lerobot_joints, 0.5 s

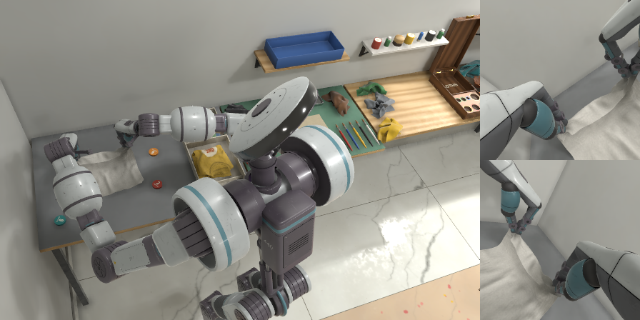R joints 71 18 -73 90 21 -67 57, 765 121 116, 11 4 -99, 96 26 12, 0, tips 19 51 153, 31 59 154, 5 63 156. L joints 42 24 -4 88 36 -70 -15, 806 329 115, 10 -3 -99, -94 31 -10, 0, tips 21 -51 154, 31 -60 154, 4 -62 155. Torso joints 524. Base. Camera -381 511 1531, 45 -42 -78, -58 -81 10
{"right_j1.pos": 70.8, "right_j2.pos": 17.9, "right_j3.pos": -72.6, "right_j4.pos": 89.7, "right_j5.pos": 21.1, "right_j6.pos": -66.9, "right_j7.pos": 56.7, "right_grip.pos": 0, "right_thumb_x.pos": 19.5, "right_thumb_y.pos": 51.2, "right_thumb_z.pos": 153.0, "right_index_x.pos": 30.7, "right_index_y.pos": 59.4, "right_index_z.pos": 153.9, "right_middle_x.pos": 4.6, "right_middle_y.pos": 62.6, "right_middle_z.pos": 155.5, "left_j1.pos": 41.7, "left_j2.pos": 23.8, "left_j3.pos": -4.5, "left_j4.pos": 87.6, "left_j5.pos": 36.1, "left_j6.pos": -69.6, "left_j7.pos": -15.0, "left_grip.pos": 0, "left_thumb_x.pos": 20.7, "left_thumb_y.pos": -51.2, "left_thumb_z.pos": 153.5, "left_index_x.pos": 31.3, "left_index_y.pos": -60.5, "left_index_z.pos": 154.3, "left_middle_x.pos": 4.4, "left_middle_y.pos": -61.6, "left_middle_z.pos": 154.9, "t1.pos": 524.0, "forward.pos": 0.0, "left.pos": 0.0, "turn_left.pos": 0.0}

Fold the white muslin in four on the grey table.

{"right_j1.pos": 67.6, "right_j2.pos": 19.1, "right_j3.pos": -74.5, "right_j4.pos": 96.9, "right_j5.pos": 14.4, "right_j6.pos": -69.7, "right_j7.pos": 62.1, "right_grip.pos": 0, "right_thumb_x.pos": 25.1, "right_thumb_y.pos": 82.8, "right_thumb_z.pos": 139.0, "right_index_x.pos": 28.0, "right_index_y.pos": 39.3, "right_index_z.pos": 144.2, "right_middle_x.pos": 6.6, "right_middle_y.pos": 50.3, "right_middle_z.pos": 148.1, "left_j1.pos": 33.5, "left_j2.pos": 25.3, "left_j3.pos": -0.8, "left_j4.pos": 95.8, "left_j5.pos": 37.8, "left_j6.pos": -67.8, "left_j7.pos": -14.9, "left_grip.pos": 0, "left_thumb_x.pos": 25.1, "left_thumb_y.pos": -83.6, "left_thumb_z.pos": 138.9, "left_index_x.pos": 27.9, "left_index_y.pos": -39.8, "left_index_z.pos": 144.6, "left_middle_x.pos": 6.5, "left_middle_y.pos": -51.5, "left_middle_z.pos": 149.2, "t1.pos": 523.5, "forward.pos": -0.1, "left.pos": 0.1, "turn_left.pos": 0.0}
